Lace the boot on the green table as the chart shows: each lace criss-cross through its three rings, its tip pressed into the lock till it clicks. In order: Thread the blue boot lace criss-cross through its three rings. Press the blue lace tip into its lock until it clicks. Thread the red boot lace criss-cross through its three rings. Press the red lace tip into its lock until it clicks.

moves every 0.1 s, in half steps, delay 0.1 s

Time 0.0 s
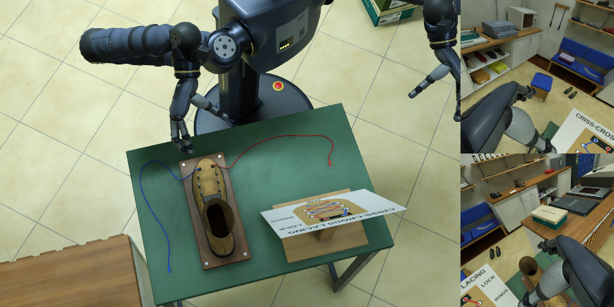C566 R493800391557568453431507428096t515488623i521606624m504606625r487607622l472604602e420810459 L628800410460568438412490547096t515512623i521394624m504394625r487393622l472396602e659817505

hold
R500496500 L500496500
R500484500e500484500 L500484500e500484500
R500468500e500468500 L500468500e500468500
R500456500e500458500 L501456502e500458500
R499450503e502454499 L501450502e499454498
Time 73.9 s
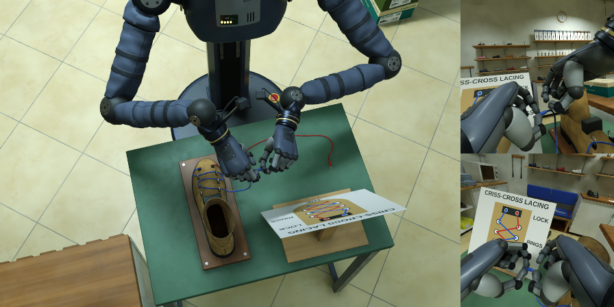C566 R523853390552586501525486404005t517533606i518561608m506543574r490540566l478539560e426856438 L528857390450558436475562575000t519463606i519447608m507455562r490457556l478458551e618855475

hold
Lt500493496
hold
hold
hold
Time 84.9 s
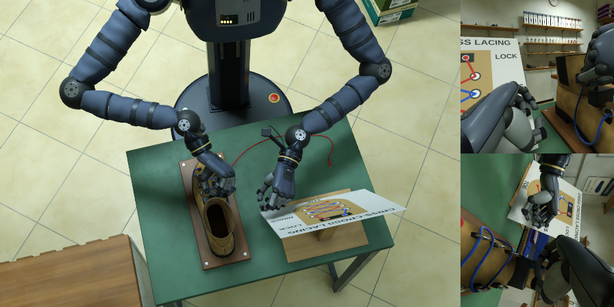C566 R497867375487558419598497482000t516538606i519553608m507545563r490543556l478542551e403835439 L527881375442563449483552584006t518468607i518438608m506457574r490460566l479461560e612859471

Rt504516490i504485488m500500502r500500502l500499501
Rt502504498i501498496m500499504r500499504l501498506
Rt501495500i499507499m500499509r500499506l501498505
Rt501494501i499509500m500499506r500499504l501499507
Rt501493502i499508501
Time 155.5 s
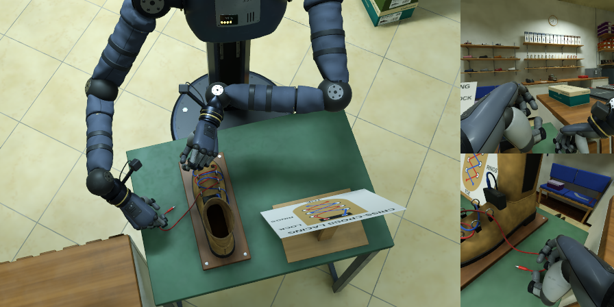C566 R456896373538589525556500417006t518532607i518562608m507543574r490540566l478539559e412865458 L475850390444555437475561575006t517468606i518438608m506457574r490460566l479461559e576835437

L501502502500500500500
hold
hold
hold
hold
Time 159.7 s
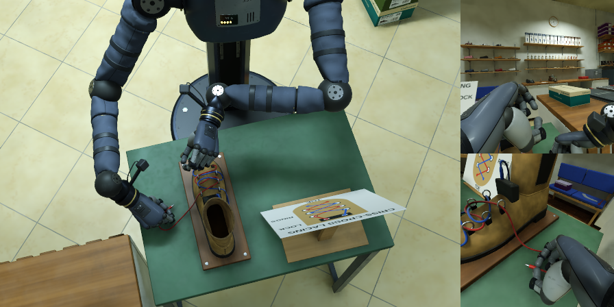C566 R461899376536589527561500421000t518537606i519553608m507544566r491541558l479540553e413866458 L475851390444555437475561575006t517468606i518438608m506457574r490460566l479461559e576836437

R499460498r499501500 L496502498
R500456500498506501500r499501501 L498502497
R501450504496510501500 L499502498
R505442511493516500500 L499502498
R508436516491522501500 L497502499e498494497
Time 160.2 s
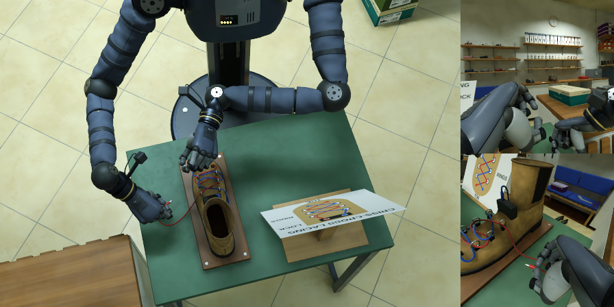C566 R461887377537590523557498418000t518537606i519553608m507544565r490542558l478541552e409864460 L474851390444555437475561575006t517468606i518438608m506457574r490460566l479461559e575836438

R510434518491524501500m500500501l500499501 L497502499
R510432515491524501500t501504498i501496498 L498502497
R510432515493522500500t501505498i501495498m500500499r500501499l500500499 L498502497
R512432514493518500500t501506497i501494497r500501498 L498502497
R510438515493518500500i501494496m500501498e500498500
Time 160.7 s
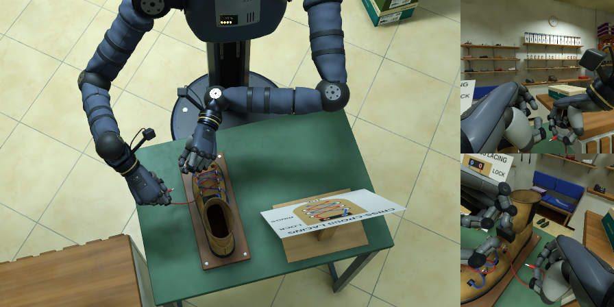C566 R463870380540591509539492408000t518537606i519553608m507544566r490542558l478541553e405864463 L473852389444555437476561575006t517468606i518438608m506457574r490460566l479461559e574835437

R510446515493518500500t501507497i502493496l501501499 L499502498
R509462513494514499500m500500499r500500499 L499502498
R507476507496508501500t501506497i501494496
Rt500505497i499495496
Rt500503499i499497498
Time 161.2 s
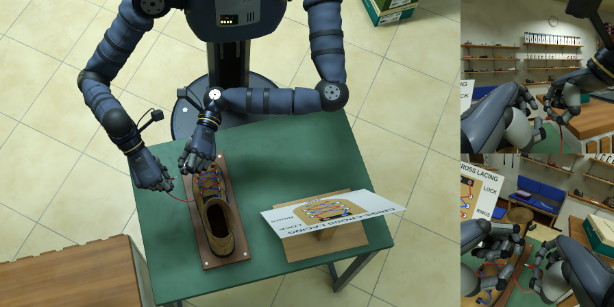C566 R465858383540592497526486404000t518537606i520553608m507545563r490543556l478542551e405863463 L473852388444555437476561575006t517468606i518438608m506457574r490460566l479461559e574835437

R500500500t501503498i500497498m500500501r500500501l500499501 L500500500
Rm500500502
Rr500499502l500499502
hold
L499502498
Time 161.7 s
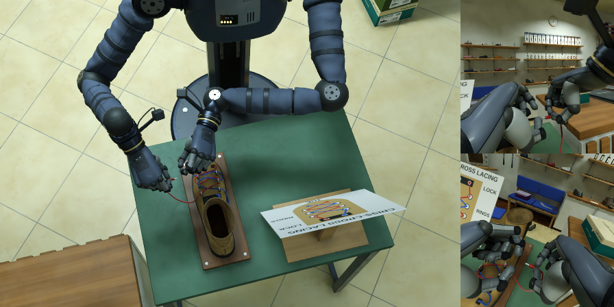C566 R465858383540592497526486405000t518537606i519553608m507545565r490542558l478541553e405863463 L473852388444555437476561575006t517468606i518438608m506457574r490460566l479461559e574835437

L495504496499502498500
L492508491501504497500
L488510486501504494500
L487512485501504494500
L486514483501504494500
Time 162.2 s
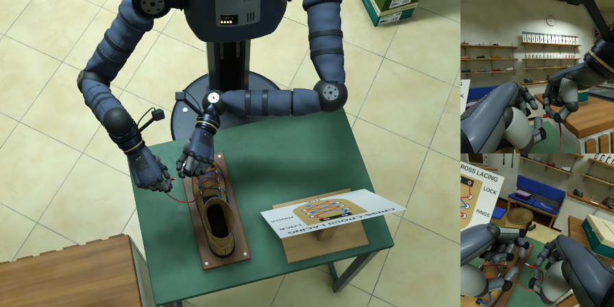C566 R465858383540592497526486405000t518537606i519553608m507545565r490542558l478541553e405863463 L471855386444556439479562576006t517468606i518438608m506457574r490460566l479461559e572835437

L488512486502504496500
L490510490
L494506492
L497504495
hold
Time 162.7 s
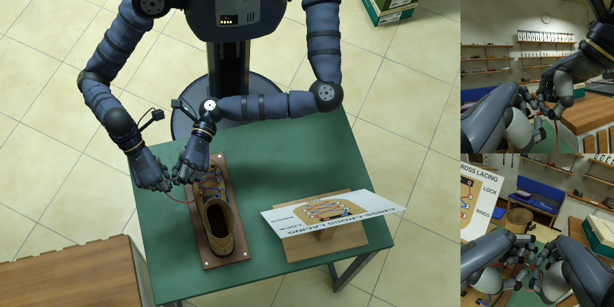C566 R465858383540592497526486405000t518537606i519553608m507545565r490542558l478541553e405863463 L468857383444558441482561577006t517468606i518438608m506457574r490460566l479461559e570835437

hold
L500500500t500498500i500502500
Lt501495500i501504500
hold
Li500504500
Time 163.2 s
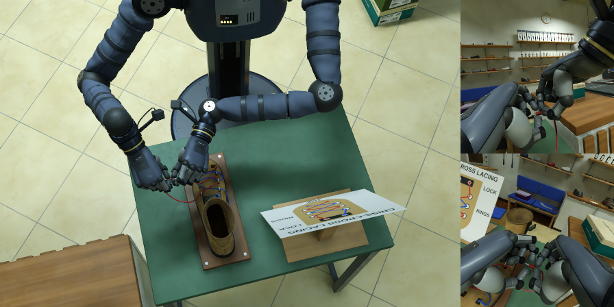C566 R465858383540592497526486405000t518537606i519553608m507545565r490542558l478541553e405863463 L468858383444558441482561577001t517465606i518440608m506457574r490460566l479461559e570836437

Li500504500
Lt500499500i500504500
Lt500504500i501504500
Lt500501499i500501499
Lt500497498i500503498m500500499r500500499l500499499
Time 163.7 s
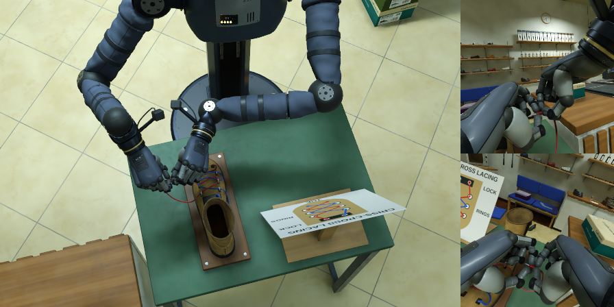C566 R465858383540592497526486405000t518537606i519553608m507545565r490542558l478541553e405863463 L468858383444558441482561577000t518465606i519445608m506457574r490460566l479461559e570836437

Lt501494497i501504497m500500497r500500497l501500497
Lt500498499i500502499
Lt500498500i501503499m500500497r500500497l501500497
Lm500500497r500500497
Lt500497499m500500497l500500498
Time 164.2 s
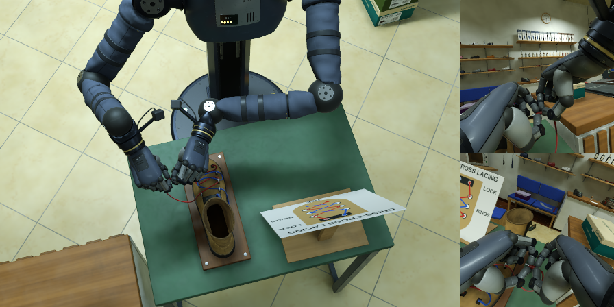C566 R465858383540592497526486405000t519536606i519553608m507545565r490542558l478541553e405863463 L468858383444558441482561577000t518463606i519446608m506457570r491460562l479461555e570836437

Li500504498m500500497r500500497l500499498
Rt500503499m500500501 Lm500500497
Rt500501499i500499499 Lr499499498
Rt500499500i500501500m500500499 Lm500499498l500499499
Rt500498500i500502500m500500499
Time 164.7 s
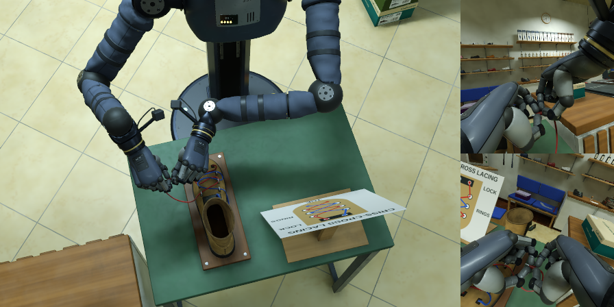C566 R465858383540592497526486405000t518536606i519553608m507545566r490542558l478541553e405863463 L468858383444558441482561577000t518463606i519446608m507456566r490459559l479460553e570836437

Rt500497500i500504500
Rt500495500i499505500 Lr500499499
Rt500497500i499506500m500499504r500500502l500500502 Lt501496498
Rt499499500i499505500m499500506 Li501504498m500500499r500499499l500500499
Rm499499507 Lr500499499
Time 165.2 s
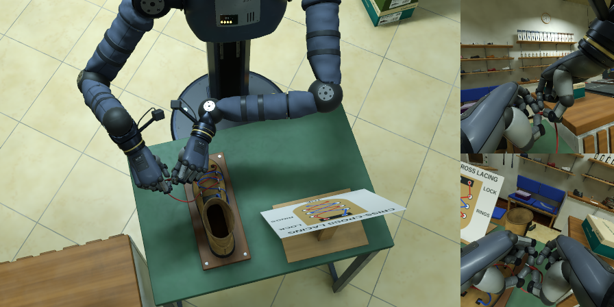C566 R465858383540592497526486405005t518532606i518560608m507544568r490542560l478541555e405863463 L468858383444558441482561577000t518463606i519446608m507456565r490458558l479459552e570836437

R498496501501502494500m499500505r500500502l500500502
R494494502503502491500 Lm500499499r500499499l500499499
R489490502504502485500m500500502r500500502
R487484502504504478500r500500502l501500502
R489484502505504479500r500500502 Li501505497m500500499
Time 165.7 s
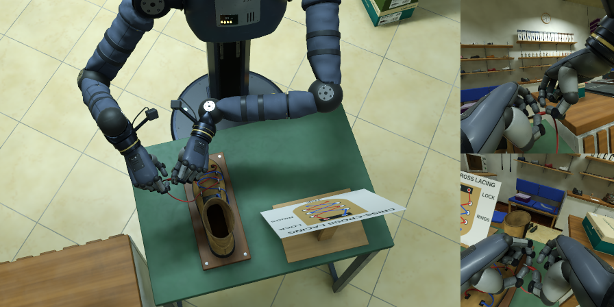C566 R464855383550587499522486404005t518532606i518562608m506543573r490542563l478540557e405864465 L468858383444558441482561577000t518463606i519446608m507455563r490457557l478458551e570836437

R494490502504502485500r500500502 Lt501495498r500500499
R497494499l500499501
R497498499501500497500r500499501 L500500500
Rr500499501
R501500502l501500501
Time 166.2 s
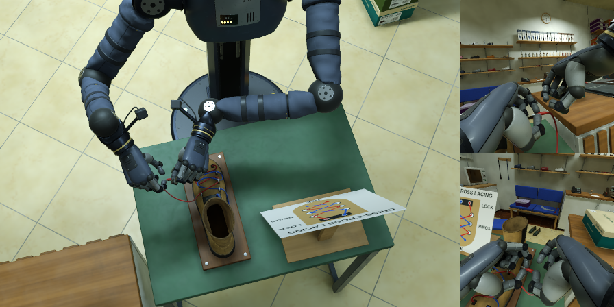C566 R463854383556583500520486403005t518532606i518562608m506543574r490541565l478539559e405865466 L468858383444558441482561577000t518463606i520446608m507455563r490457556l478458551e570836437

Rr500499501l501500501
hold
R503502501500502500500
R503504501499504498500
R506510501501508497500
R509516503502510496500
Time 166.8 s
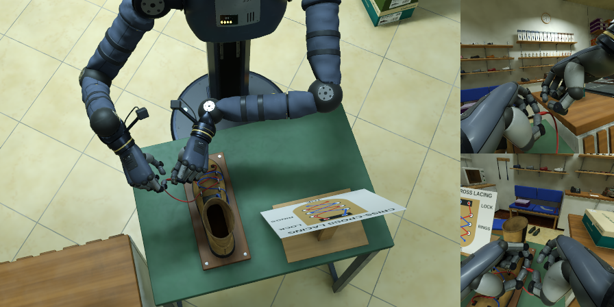C566 R463854383556583499519486403005t518532606i518562608m506543574r490540566l479539560e406866467 L468858383444558441482561577000t518463606i520446608m507455563r490457556l478458551e570836437

R512518504501510494500
R511516502499508496500
R510512500
R507508500500502500500
R503506501
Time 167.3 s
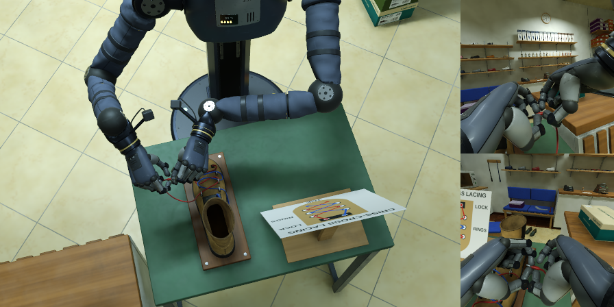C566 R466858384559581495511486402005t518532606i518562608m506543574r490540566l479539560e408869470 L468858383444558441482561577000t518463606i520446608m507455563r490457556l478458551e570836437

Lt501497499i500503498
Rt500500501 Lm500500501r500500501l501500501
Rt500503501i501496500 Lm500501502l501501501
Rt500504501i501495500
Ri500495500
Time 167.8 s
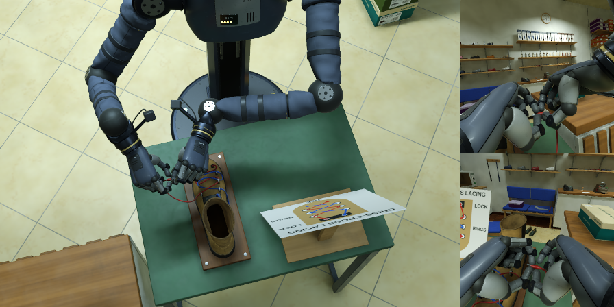C566 R466859384559581495511486402003t517534606i518560608m506543574r490540566l479539560e409870471 L468858383444558441482561577000t518463606i519446608m507456564r490457557l479459552e570836437

Ri500495500
Rt501501500i501495500 Lr500500501l500500501
Rt501501500i501495499 Lt502495498i501504498
Rt501498500i500499499 Li501505498m500499499r500500499l500499499
R503500501t501503497i501495496m500500499r500500499l500500499 Lt502494497i501506497
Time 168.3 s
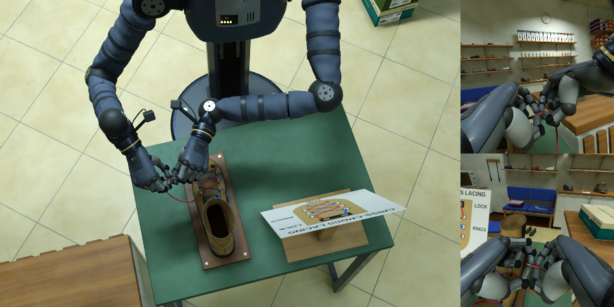C566 R466859384559581495511486402000t517537606i519555609m506543574r490540566l479539560e409870471 L468858383444558441482561577000t518463606i519446608m507456564r490458558l478459553e570836437

Rt502509495i502490494m500500497r500500497l500500497 Lt502493497
Rt502513493i502487492 Lt502492496i501507496m500500499r499499499
Ri502487492m500500497r500500497
Rm500500497r500500497l501501498
Rt502512494i502486492m500500497l501501498
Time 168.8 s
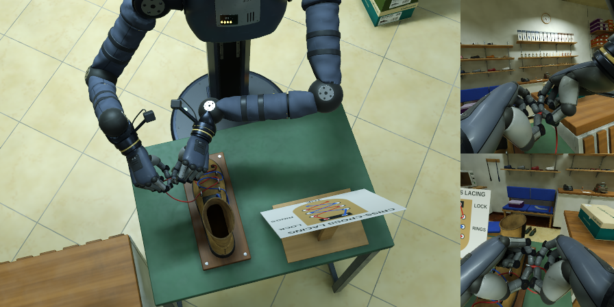C566 R466859384559581495511486402000t517538605i519554608m506543570r490540563l478540557e409870471 L468858383444558441482561577000t518463606i519447608m507455563r490457556l478458551e570836437

Rm500500497r500500497l501501498
Rm500500497r500501497l500500498
hold
Rt502513493i503486491m500500497r500501497l500500498
hold
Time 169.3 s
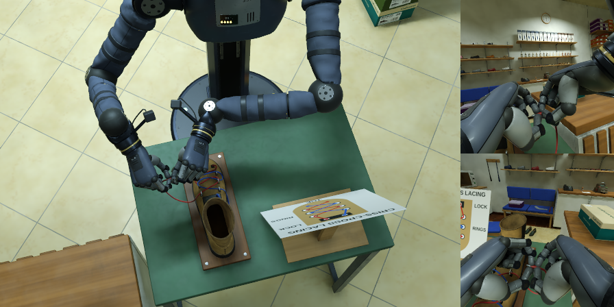C566 R466859384559581495511486402000t517538605i519553608m506544565r490541558l478541553e409870471 L468858383444558441482561577000t518463606i519447608m507455563r490457556l478458551e570836437

hold
Rm500501499r500501499l500501499
hold
Lt501493497i501506497
Rm500501499r499501499l500501499 Lt500497499i500502499
Lt500501500i500499500
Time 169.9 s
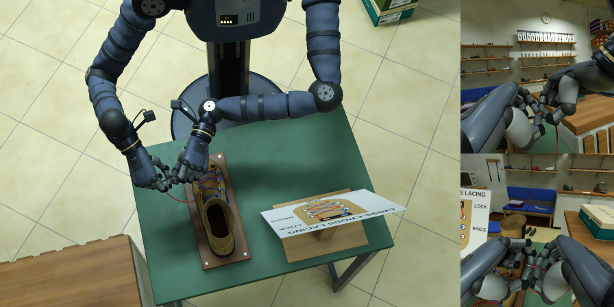C566 R466859384559581495511486402000t517538605i519553608m506544563r490542556l478542552e409870471 L468858383444558441482561577000t518463606i519447608m507455563r490457556l478458551e570836437

Lt500502500i500498500
Lt500503500i499497500
Lt500504501i499495500
Lt500505502i499492501m500500502r500502503l501502502
Rt502511495i502489493r500501500 Lt500504500i499492501m500502507r500501503l500501503
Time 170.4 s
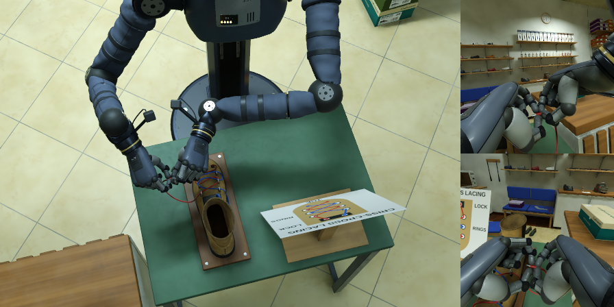C566 R466859384559581495511486402000t517538606i519553608m506545562r490543556l478542551e409870471 L468858383444558441482561577003t517467607i519444607m507455563r490457556l478458551e570836437

Rt502507497i502492496 Li499493501m500501508r500502507l501502506
Rt501506497i501493496 L501498502t500500499m500501507l500500504
L506494505m500500505r500500504l500500502
Rt501507496i499492495 L510490510r500500502l500500502e509488496
Rt502508496 L515486514i500502500r500500502
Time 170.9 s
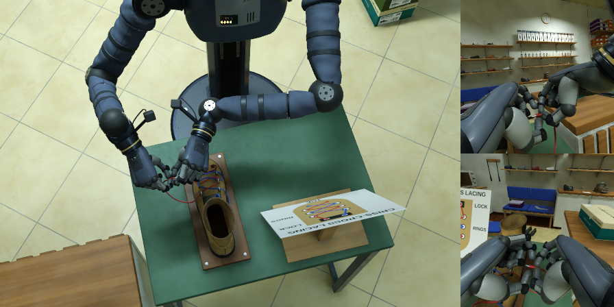C566 R467859384559581495511486402000t517537606i519553608m506545562r490543556l478542551e409870471 L468857384444558441482561577008t517469606i518436608m507457573r490459564l478460557e571835437

R502498499495496503500i502492495 L518486516t500498500i500503500
R504498499489490505500 L522486519l501500501
R507498500483484507500i502491495 L532488522r500501501
R509498499478480510500t501509495 L542494522l500501501e544494504
R509496499475478512500t501508496i499492495 L550498524502500499500l500501501e551492507
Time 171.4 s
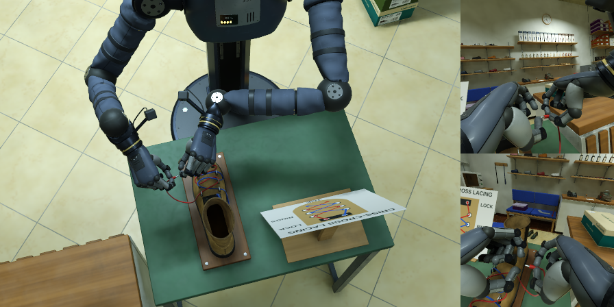C566 R467858383556583492521477405000t517537607i521553609m506545562r490543556l478542551e408869471 L475853389444558441482561577005t517468606i518438608m507457574r490460566l479460559e579833437

R509496499475476512500t501507496i499493495 L555498523e556494511
R509496499475476512500 L556498525e558496514
R511496498475476512500 L556500525501502502500e557496517
R512496499475476512500 L555502523503502501500e557496519
R510496500473476511500 L555504521e553496522
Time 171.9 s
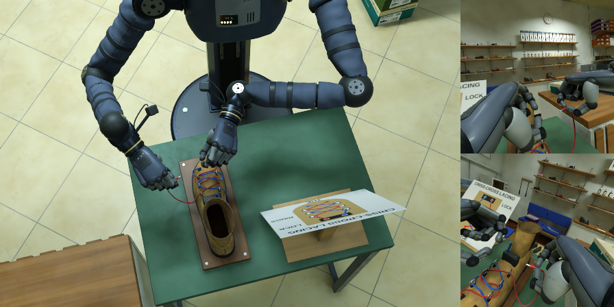C566 R470858383548586484544460420000t517537606i519552608m506545562r490543556l478542551e406868470 L490853395444559442483560578005t517467606i518438608m507457574r490460566l478461560e594832441

R510496500473476511500t502508496i502492495 L555510516503500501500e555496523
R510498500475476512500t502509496 L554516509e554498526
R509498499473476514500i502491495 L556520503503500501500e554498529
R509498499473476514500t501508496i499492495 L556524501504500499500e553496532
R509498499475476512500t501507496 L557524498503502501500e552496534
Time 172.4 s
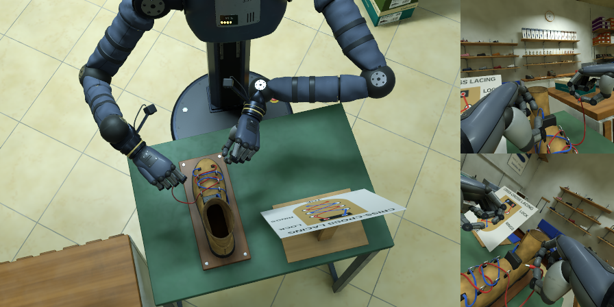C566 R472857382542586472566450444000t517537607i520552608m506545562r490543556l478542551e405866469 L505857398444560443483558579005t517467606i518438608m507457574r490460566l478461560e609831448

R509496499473476511500 L554524497504502502500e551496536
R509498499473476511500 L550524495e541496532
R509498499475476512500 L544524490503500501500
R509498499475476512500 L534526482503500501500
R509498499475476512500 L522526475503500501500
